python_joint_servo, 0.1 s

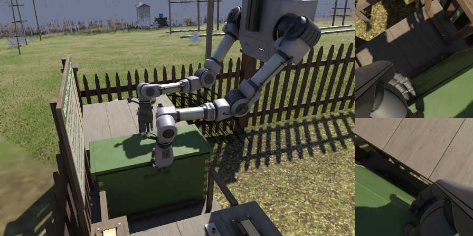R joints 32 -9 59 7 -84 100, 598 -109 97, 13 79 -61, 0 -61 -79, 18, tips 16 36 122, 23 70 126, 5 68 125, -13 70 122, -33 72 109. L joints 32 -9 58 7 -84 99, 598 117 95, 12 -78 -61, 0 -62 79, 23, tips 15 -31 123, 22 -69 125, 5 -69 124, -13 -69 122, -35 -83 110. Torso joints 606. Base. Camera 784 1018 783, -27 -84 -47, -95 31 -1
right.servo_j([0.559, -0.164, 1.027, 0.116, -1.471, 1.738])
right.gripper.move(0.018)
right.move_thumb(0.016, 0.036, 0.122)
right.move_index(0.023, 0.070, 0.126)
right.move_middle(0.005, 0.068, 0.125)
right.move_ring(-0.013, 0.070, 0.122)
right.move_little(-0.033, 0.072, 0.109)
left.servo_j([0.565, -0.152, 1.015, 0.119, -1.471, 1.726])
left.gripper.move(0.023)
left.move_thumb(0.015, -0.031, 0.123)
left.move_index(0.022, -0.069, 0.125)
left.move_middle(0.005, -0.069, 0.124)
left.move_ring(-0.013, -0.069, 0.122)
left.move_little(-0.035, -0.083, 0.110)
torso.move(0.606)
base.move(0.000, 0.000, 0.000)

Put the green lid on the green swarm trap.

right.servo_j([0.558, -0.154, 1.007, 0.120, -1.453, 1.729])
right.gripper.move(0.026)
right.move_thumb(0.016, 0.032, 0.122)
right.move_index(0.024, 0.076, 0.126)
right.move_middle(0.005, 0.076, 0.125)
right.move_ring(-0.014, 0.078, 0.122)
right.move_little(-0.034, 0.076, 0.109)
left.servo_j([0.564, -0.145, 0.999, 0.124, -1.456, 1.720])
left.gripper.move(0.029)
left.move_thumb(0.015, -0.028, 0.123)
left.move_index(0.022, -0.074, 0.125)
left.move_middle(0.005, -0.073, 0.124)
left.move_ring(-0.013, -0.071, 0.122)
left.move_little(-0.036, -0.082, 0.110)
